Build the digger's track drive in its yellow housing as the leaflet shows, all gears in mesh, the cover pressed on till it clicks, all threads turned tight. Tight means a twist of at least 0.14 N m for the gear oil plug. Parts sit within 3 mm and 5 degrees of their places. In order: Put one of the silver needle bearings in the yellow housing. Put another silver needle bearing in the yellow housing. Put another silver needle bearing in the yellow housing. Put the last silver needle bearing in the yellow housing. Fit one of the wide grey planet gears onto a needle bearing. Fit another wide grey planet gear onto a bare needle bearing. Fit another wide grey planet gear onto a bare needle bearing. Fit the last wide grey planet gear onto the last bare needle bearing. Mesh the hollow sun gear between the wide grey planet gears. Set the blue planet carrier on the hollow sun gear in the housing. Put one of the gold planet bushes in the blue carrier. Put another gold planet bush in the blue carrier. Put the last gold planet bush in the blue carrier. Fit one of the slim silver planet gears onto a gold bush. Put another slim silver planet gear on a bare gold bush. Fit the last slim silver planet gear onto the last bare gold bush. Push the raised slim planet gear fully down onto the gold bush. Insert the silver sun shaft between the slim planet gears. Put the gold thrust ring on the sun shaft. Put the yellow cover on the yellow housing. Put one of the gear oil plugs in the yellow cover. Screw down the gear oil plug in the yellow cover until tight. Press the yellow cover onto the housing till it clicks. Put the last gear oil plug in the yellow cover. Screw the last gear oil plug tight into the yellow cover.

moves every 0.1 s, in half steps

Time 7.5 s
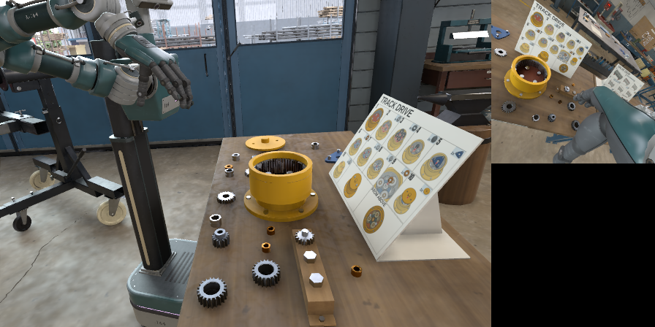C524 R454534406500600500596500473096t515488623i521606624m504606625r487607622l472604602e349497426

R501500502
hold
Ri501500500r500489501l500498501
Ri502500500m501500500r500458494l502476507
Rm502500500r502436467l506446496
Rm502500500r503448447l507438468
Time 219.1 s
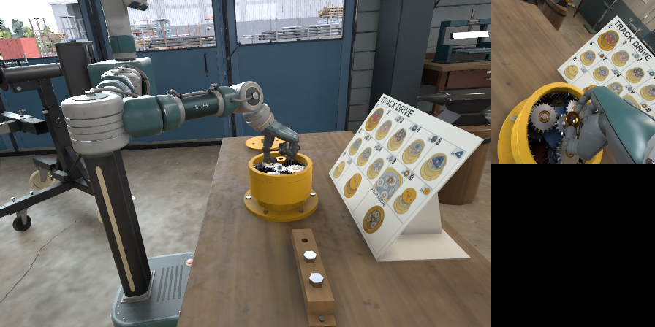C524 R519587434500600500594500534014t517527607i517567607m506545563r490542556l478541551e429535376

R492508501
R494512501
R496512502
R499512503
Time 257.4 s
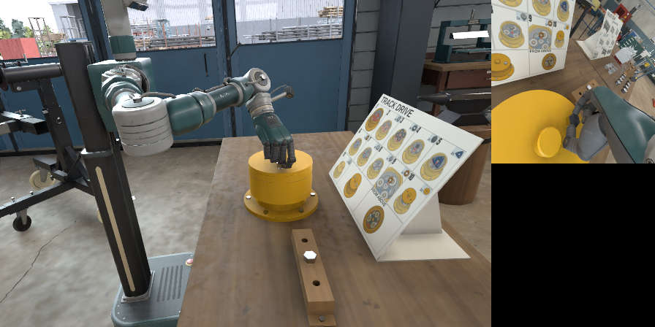C524 R517584421501600500546500411009t517530607i518564609m507543565r491540559l478540553e448540383

Rt501497500i500502500
Rt500494500i499505500m500500501r500500501l500500501
Rt499494500i499505499m500500505r500500503l500500503
Rt499495500i499503499m500500506r500500504
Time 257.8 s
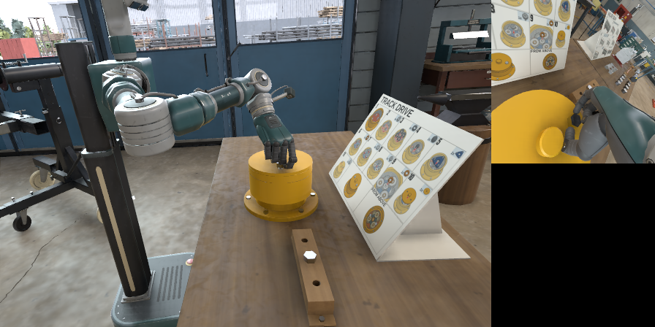C524 R517584421500600500546500411017t518524607i517569608m507543567r491540560l478540555e448540383

Rt499499499m500500506r500500502l500500503
R498500501500496500500t500502500m500500504r500500502
R499500498502460499500r500500502l500500502
R499500498502418499500
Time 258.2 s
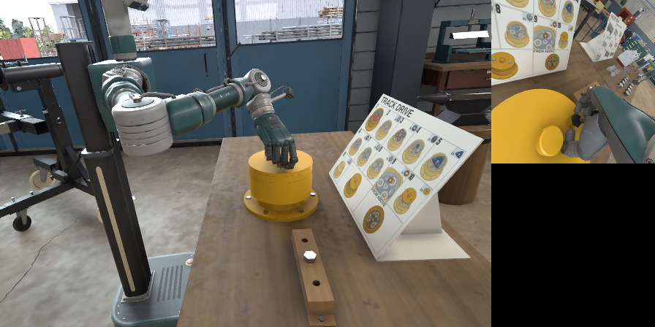C524 R518584421500600500555500416017t517524607i517569608m507543573r491540563l478540558e445539382

R497498497502392499500m500500501r499501503l501499502
R497496499502384499500
R500496500502390499500
R503496501501400497500
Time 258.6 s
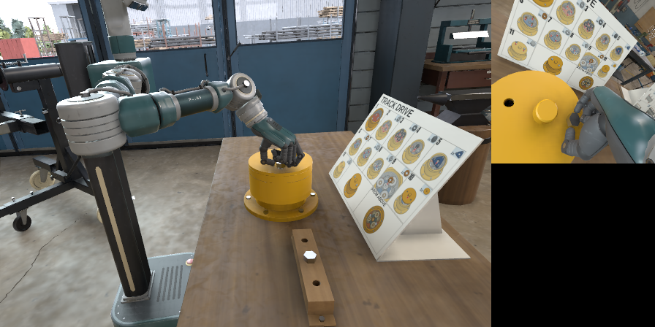C524 R517584420499600500598501479016t517525607i517569608m507543574r490540566l479539560e426535375

R502498504501406497500
R502496504503410497500
R501494502504414498500
R501496502504414498500t500504500i500495500
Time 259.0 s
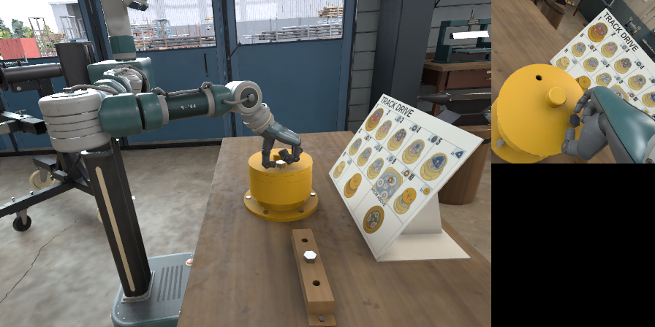C524 R518584420499600500591501541016t517525607i517569608m507543574r490540566l479539560e422533374

R500496504504412498500
R500496504503416497500t500504500i500495500
R500496504501444497500t500498500i501495500
R499498503500482500500i500499500
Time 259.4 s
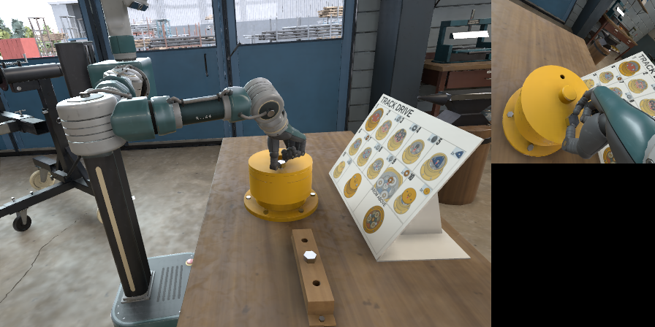C524 R518584420500600501557500582011t517528607i518564608m507543574r490540566l479539560e428535376

R496498502498530501500t500506497i501493497m500500499r500500499l500500499
R496500500498568501500t502520491i503483490m500500497r500500497l500500498
R496500500498586501500t504529484i506476483l501500497
R494502501500590500500i505475482m500500497r500500497
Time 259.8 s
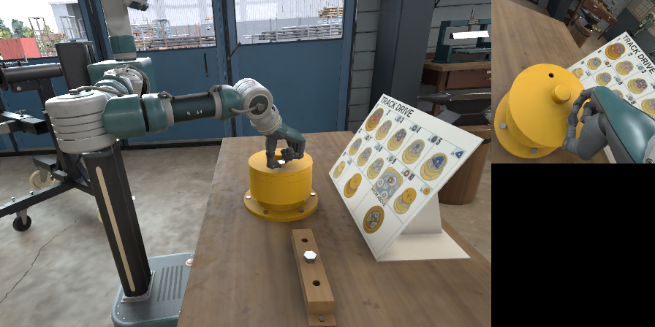C524 R518584420499600500583500556009t517529607i521563608m507543572r490540564l479539558e423533375

R493504503498588501500t504529483i503473481m500500497r500500497l501501497
R495504504498590501500m500500497
R495504504498592501500t501527483m500500497r500500497l500500498
R498504505497596499500i506473480m500500497r500501497l500500498
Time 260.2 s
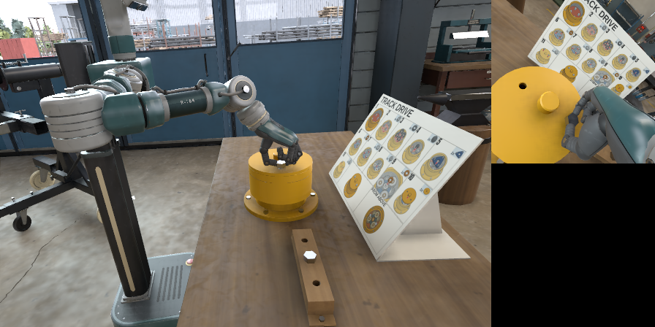C524 R517584420500600501600500495008t520531607i518563608m507543568r490540561l479540555e423533375

R498504505498604501500e570522515
R499504507498614501500t501526483m500500497r500501497l500501498
R500504509498618501500e609526540
R500504509498604501500t500518491i503481489
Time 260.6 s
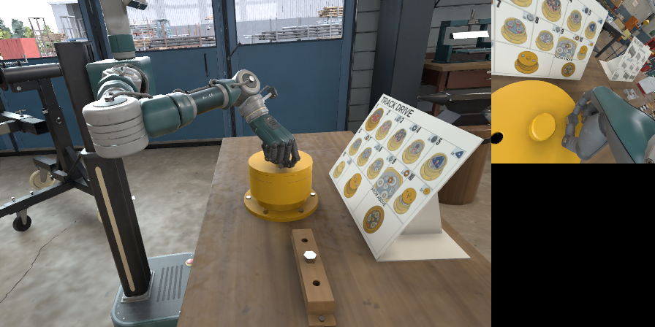C524 R517584420501600501567501426008t519531607i518563608m507543565r490541557l478540552e440539380

R501502508496560502500t500504498i501495498m500500501r500500501l500500501
R503502507498522501500t500499500i499500500m500500502
Rt501498500i498502500
Rt501497500i499502500l500499500
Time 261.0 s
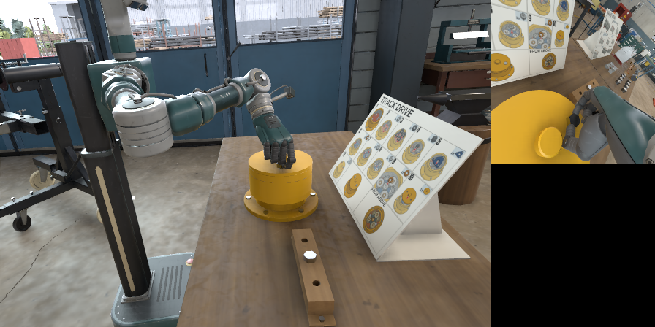C524 R517584421501600500545500411009t519529607i518564608m507543566r490541558l478540553e448540383

Ri500503500
Rt500494501i499505499m500500502r500500502l500500501
Rt499494501m500500505r500500503l501500502
Rt499495500m500500506r500500504
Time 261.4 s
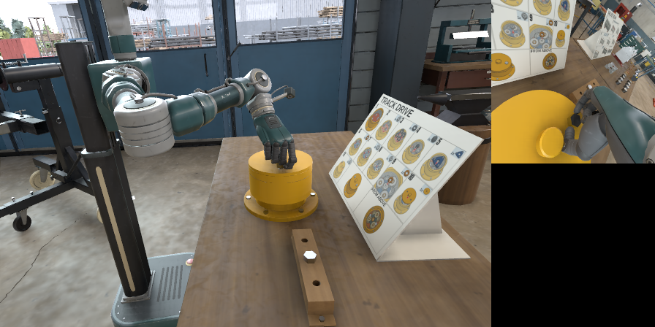C524 R518584421500600500545500411017t518524607i517569608m507543568r490541560l478540554e448540383

Rt499497499r500500504
R498500501500486500500t499500499m500500503l500500502
R499500498500446500500t499502499i500499500r500500502
R498500496500408500500t500503500r500500502
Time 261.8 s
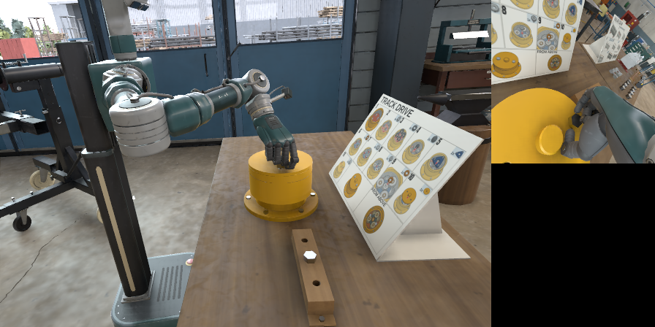C524 R518584421500600501559500419019t517523606i517570607m507543573r490541564l478540556e444539381

R497498497500388500500t500502500l500500502
R497496499502386499500
R501496502502394499500r500499501
R503496501504402498500l501500501
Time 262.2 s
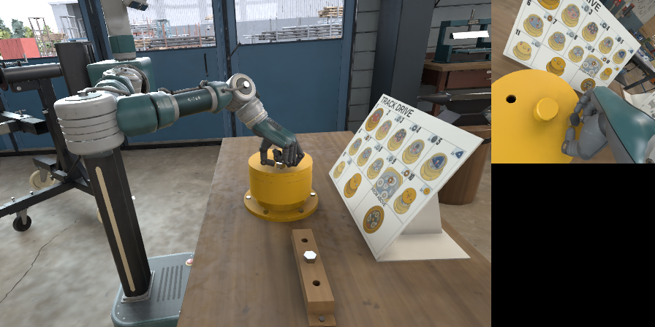C524 R517584420499600500599501484016t517525606i517569607m507543574r490541565l478540558e426534375

R501498502504408498500
R501496502503412497500
R502496504503414497500t500502500i500498500l500500501
R502496504504414498500t501505500i501495500
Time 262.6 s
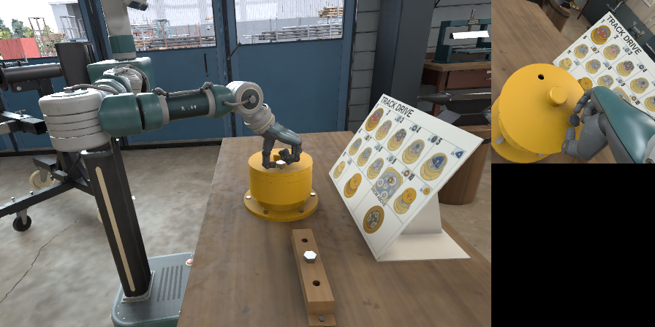C524 R518584420499600500589501546016t517525606i517569607m507543574r490540566l479539559e422533375

R500496504502412499500
R499496503501422497500t500501500i500495500
R497496503501454497500t499498500i500495500
R497498503500496500500t500506497i501493497r500500499l500500499
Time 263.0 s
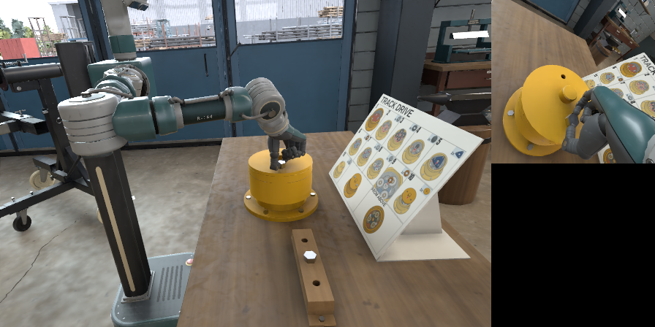C524 R518584420500600500556500583011t517527607i518563608m507543574r490540566l479539560e428535376

R496500502499544503500t502518492i503485491m500500497r500500497l500500497
R496500500498576501500t503527485i505478483
R496500500500586500500t503527485i505477483m500500497r500500497l501500497
R496502500500586500500t503528484i506474482m500500497r500500497l501501498
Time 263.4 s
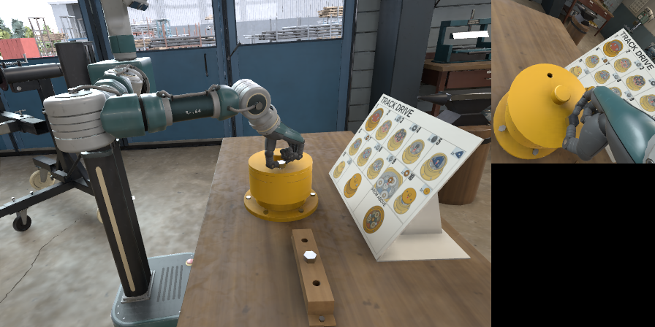C524 R518584420500600500586500552008t518530606i518562607m507543571r490540563l479540557e422533375

R496502502498586501500i506474481m500500497r500500497l501501498
R495504502498588501500t503528483m500500497r500500497l500500498
R497504503497592499500t503527483m500500497r500500497l500500498
R497504503497598499500
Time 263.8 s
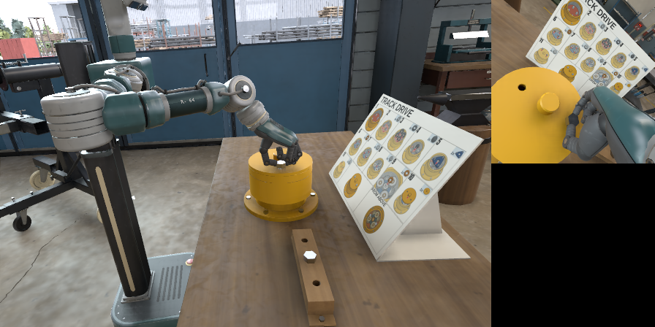C524 R518584420500600501600500492008t518530607i518563608m507543567r490540560l479540554e424533375

R497504503498608501500t503526484i506474482m500500497r500501498l500501498e575526517
R498504505498614501500
R499504507498616501500t502525485i505475483m500501498r500501498l500501498e607526540
R499504507498596501500t502524485i505476483m500501498r499501499
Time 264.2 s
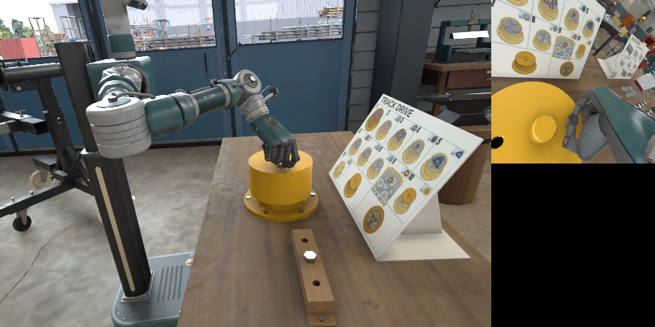C524 R517584420501600501565500424008t518530607i518563608m507543564r491541557l478541552e441539380

R501502506496552502500i505476484r499501499
R501504506498518501500t503523486m500501499r499502499
hold
Ri505477485
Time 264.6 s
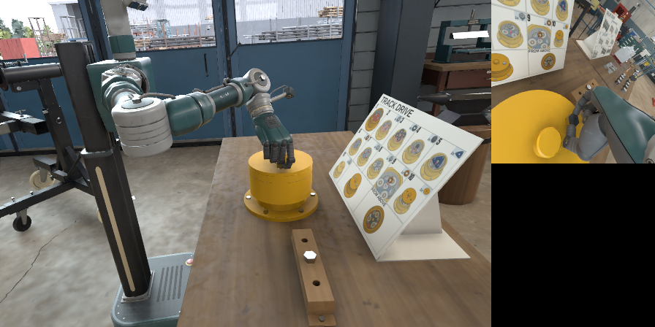C524 R517584420501600500545500411008t518530607i518563608m507545563r490542556l478542551e447540383

hold
Rt501513494i503486493
Rt500501500i500498500
Rt500499500i500501500
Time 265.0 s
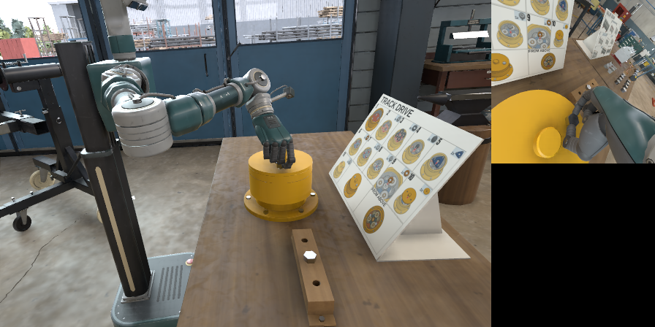C524 R517584420501600500545500411009t517530607i519563608m507545563r490543556l478542551e448540383

Rt500498500i499502500
Rt501497500i500502500
Rt500497500i500502499
Rt500494501i500505499m500499504r500499502l500499502
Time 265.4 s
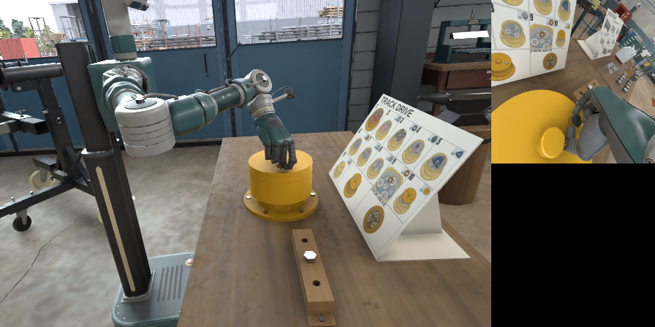C524 R518585421500600500545500411013t517527607i518565608m507545563r490543556l478542551e448540383

Rt499495499i499504499m500498507r500498506l501498505
Rt499498499m500498507r500500505l500499504
Rt500501499m500500506r500499503
R498498501500480500500m500501505r500500502l500500502
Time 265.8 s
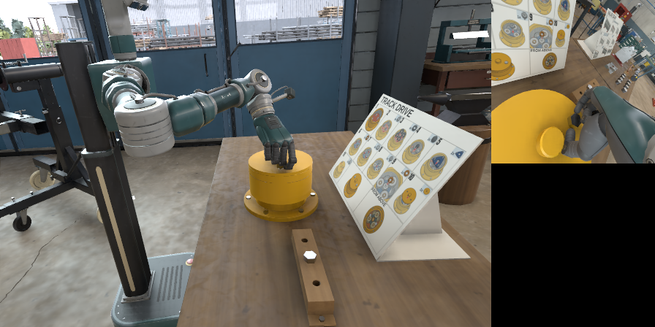C524 R517584421500600500545500411018t517524606i517569608m507543570r490541561l478540555e448540383

R499498498500436500500r500500502
R498498496500402500500r500501503
R497498497502386499500r500500502l500500502
R500498500502386499500r500500502
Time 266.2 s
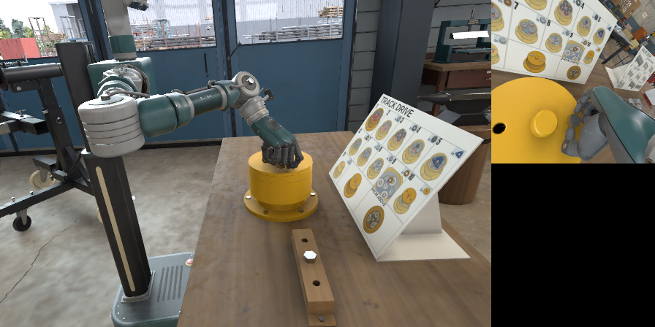C524 R517585420499600500587501452017t517525606i517569608m507544574r490541564l478540557e432536377

R501496502502396499500
R502496504504404498500r500499501l501500501
R502496504504408498500r500499501
R501496502503412497500
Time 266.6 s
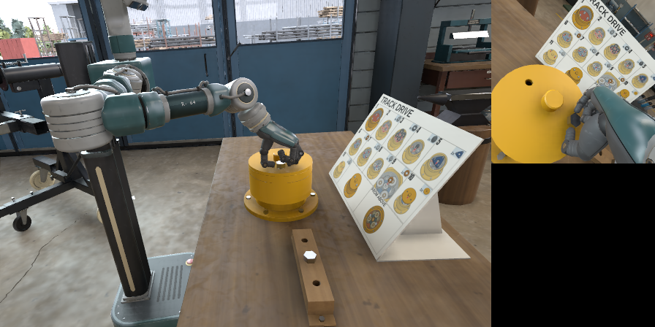C524 R517584420499600500598501520017t517525606i517569608m507544574r490540566l479540559e422533374

R501496502503416497500t500503500i500497500l500499501
R501496502504414498500t501505500i501495500
R500496504502410499500
R500496504502428499500t500503500i500495500
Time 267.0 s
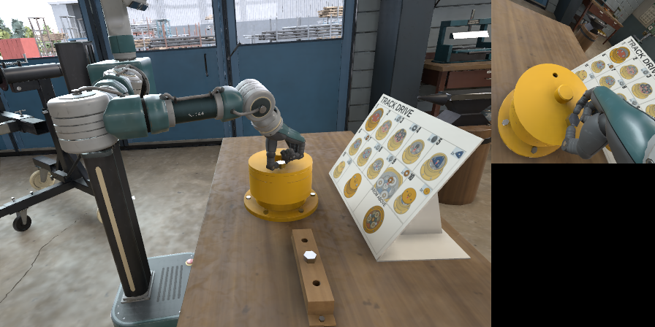C524 R518584420499600500569501573011t518528606i518565608m507544574r490540566l478539560e426534375

R500496504502462499500t499497500i500495500
R497498503500508500500t499498500i500499500
R496500502498552501500t501509496i502491495m500500499r500500499l501501498
R495500498498580501500t502521490i504483488m500500497r500500497
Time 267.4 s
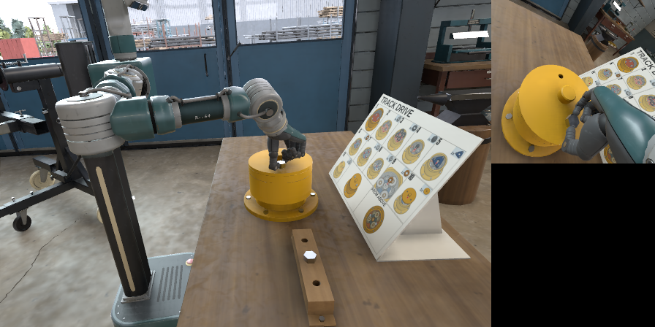C524 R518584420499600500568500573011t517527606i518562607m507544574r490540566l478539559e426534375

R496500500497586499500t504528485i506476483l501500497
R496500502497586499500t503526485m500500497r500500497l501500497
R495502502498586501500t502528484i506474482m500500497r500500497
R495502504500588500500i506473481m500500497r500500497l501500498
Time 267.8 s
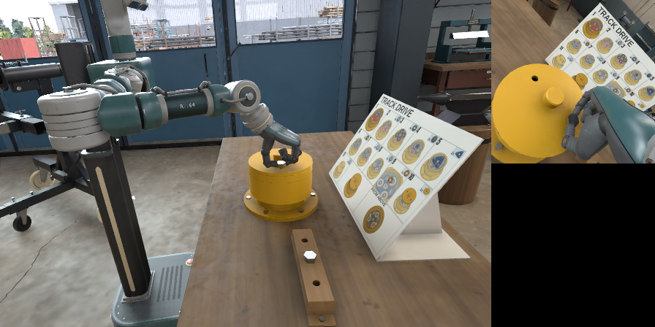C524 R518584420499600500598500521008t520530606i518563608m507544570r490540562l479539556e421532374

R497502503499592498500t501527483m500500497r500500497l500500498
R498504505497600499500m500500497l500500498
R498504505498610501500i506473480m500500497r500501497l500500498
R499504507498614501500e601526532
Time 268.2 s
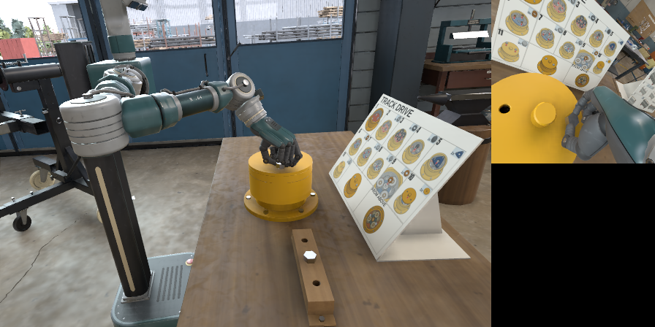C524 R517584420500600501588500452008t520531607i518563608m507544566r490540559l479540553e431537377

R500502509498616501500t501525486i506474482m500500497l500500499
R501502508498588501500t500513494i503486493m500500499
R501502506498544501500t501500500i500499500m500500501r500499501l500500501
Rt501499500i500501500
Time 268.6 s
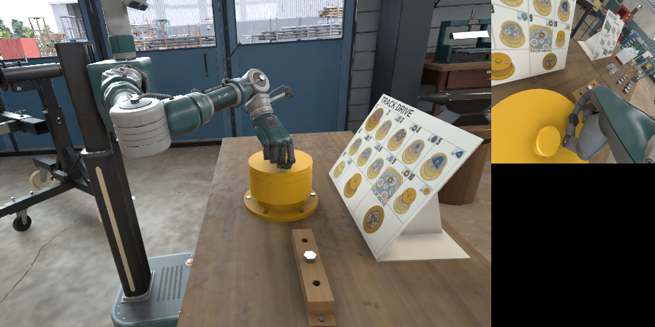C524 R517584420501600500546500411008t519530607i518563609m507544564r490541558l479540553e447540383

Rt501498500i499502500
Rt501497500i500502499
Rt500496500i500503500
Rt499494499i499504499m500500504r500500503l500500502
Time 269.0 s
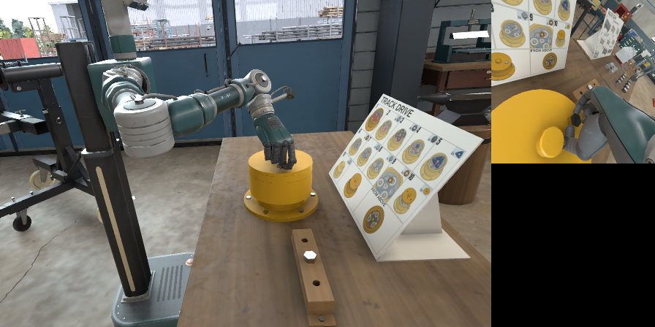C524 R517585421501600500545500411013t519528607i518566608m507544565r490540559l478539554e448541383

Rt498495500m500500506
Rt498496500m500500506r500499503
Rt499499500m499500505r500500502l500500502
R500500500500472500500t500501500r500500502
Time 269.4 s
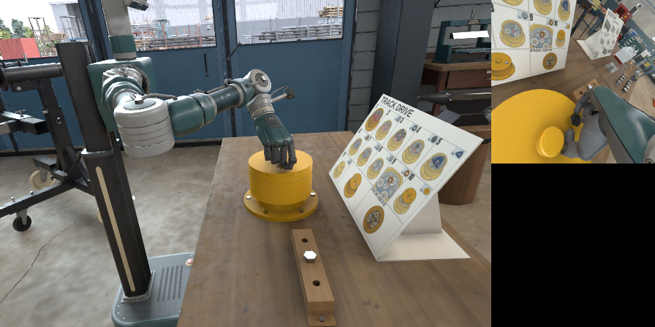C524 R517584421501600500545500411019t517522607i517569608m507544572r490539562l478539556e448541383

R499500498501428502500t500502500r500500502
R498498496500396500500m500500501r500500502l501500502
R497496499502386499500
R498498501502388499500r500501501
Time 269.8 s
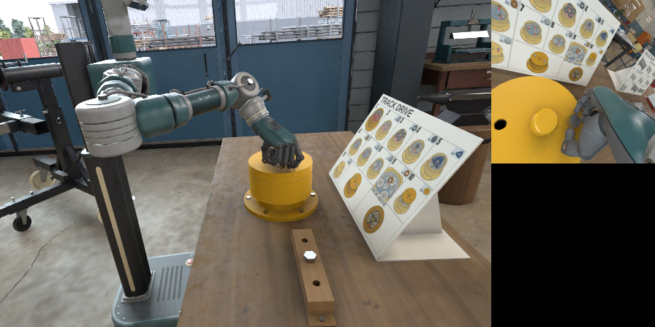C524 R517585420499600500589501455018t517524607i517569608m506544574r490539565l479539558e432536377

R501498502502396499500r500501501l500500502
R503498501504404498500l500500501
R503496501504410498500
R500494500503414497500
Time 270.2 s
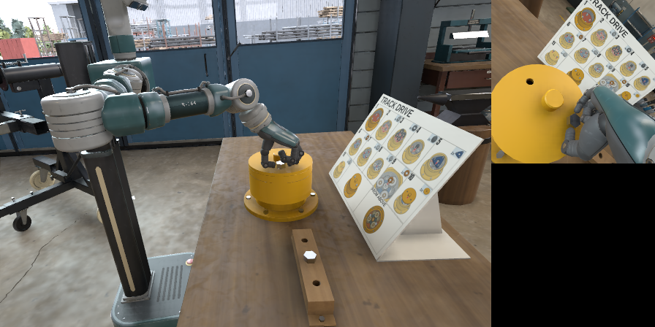C524 R518585420498600500597502523017t517524607i517569608m506544574r490540566l479539559e422533375

R499496503503414497500t500504500i500496500
R500496504504414498500t501505500i501495500
R500496504504412498500
R500496504501434497500t500500499i501495500
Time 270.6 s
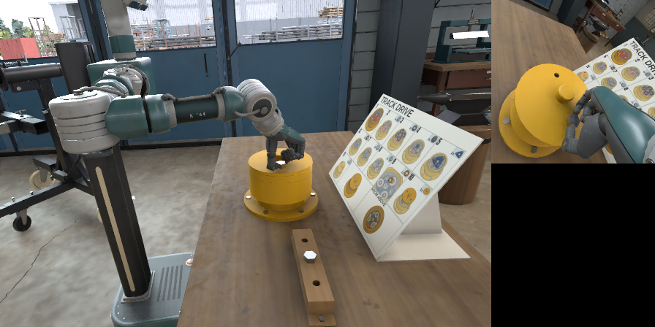C524 R518584420499600500567500575012t518528607i518565608m506544574r490540566l479539559e426534375

R499496503501468497500t499497499i500495500
R496498502500516500500t499498500i500499500
R496500500499560503500t500509497i501492496m500500499r500500499l500500499
R496502500498584501500t502521491i504483489m500500497r500500497l500500497
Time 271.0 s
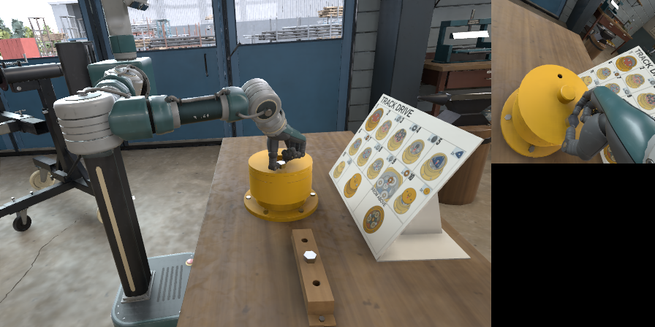C524 R518584420499600500570500571011t517527606i518563608m506544574r490540566l479539559e425534375

R496502500498588501500t504528485i506476482l501500497
R496502500498586501500m500500497r500500497
R496504502498586501500t502528484i506473481m500500497r500500497l501501498
R495504504497588499500m500500497l500500498
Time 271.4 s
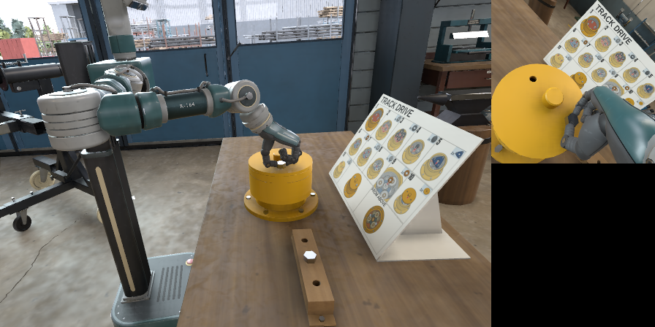C524 R518584420499600501598500518008t521530606i518563608m506544570r491540562l479540556e421532374

R496504506497592499500t500527483m500500497r500500497l500500498
R498504505498602501500m500500497r500500497l500500498
R499504507498612501500
R499504507498616501500i506473480m500500497r499501498l500501498e601526532
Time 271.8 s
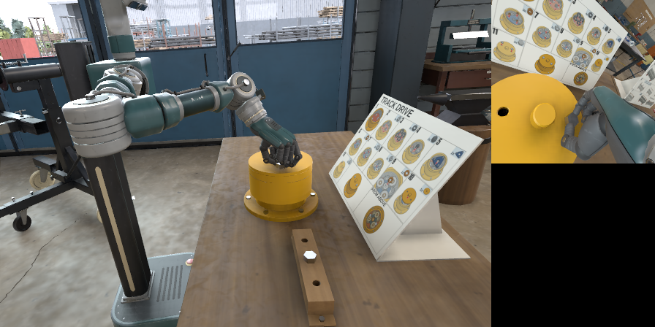C524 R517584420500600501586500449008t521531607i518563608m506544566r491540559l479540553e433538377

R500504509498614501500t500523487i506476484
R501502508496578502500t499510495i502488494m500500499r500500499l500500499
R503502507498534501500t500499500i500499500m500500502r501499501l500499501
Rt501498500i500501500
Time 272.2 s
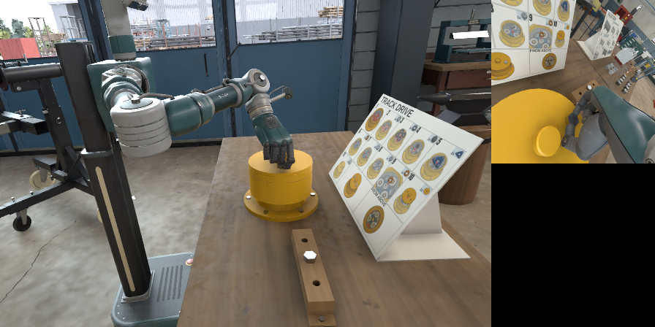C524 R517584420501600500546500411008t519530607i518563608m506544565r491540558l478540552e447540383

Rt501498500i500502500r500500501
R499502503t501497500i500503499
Rt500495500i499505499
Rt499494500m500500504r500500502l500500502
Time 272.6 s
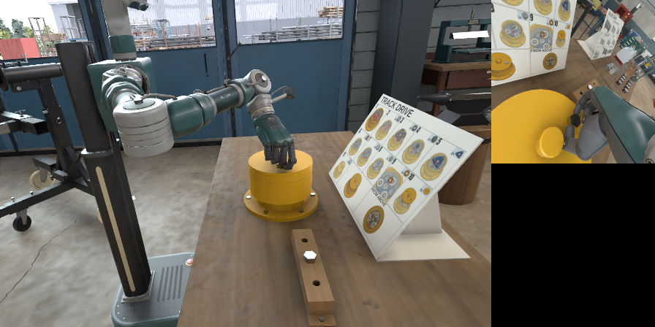C524 R517585421501600500546500411013t519527607i517567608m506544567r491540559l478540553e448541383

Rt498495500m500500505l501499503
Rt498497500m500500506r499501505l501500505
R499498503500498500500t498499500r499500504
R498498501500464500500t499501500r499501503l500500503
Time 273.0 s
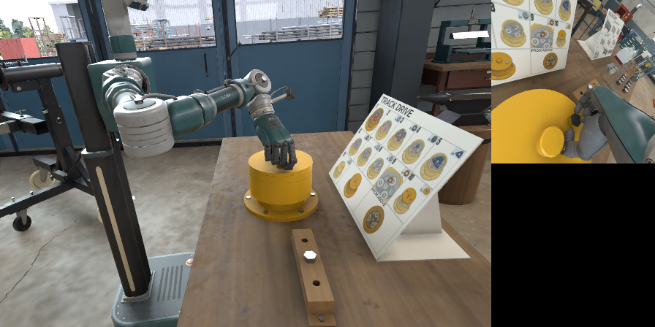C524 R518585421500600500546500411019t517522607i517570608m506544573r490540563l479539558e448541383

R499500498500422500500t500502500m500500501r500500502
R498498495500394500500m500500501r500500502
R498496496502384499500
R500496500502390499500
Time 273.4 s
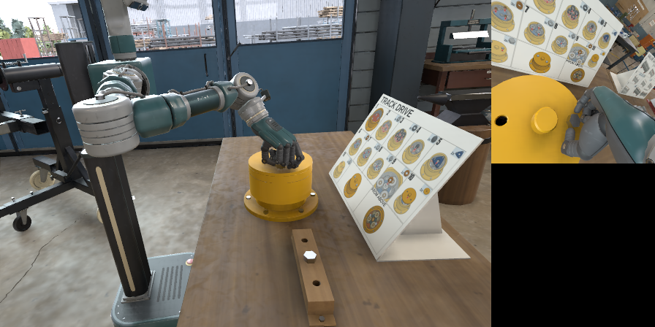C524 R517585420499600500591501459018t517524607i517570608m506544574r490540566l479539559e431536376

R501498502502398499500
R502498504502406499500
R501496502503410497500
R501494502503414497500
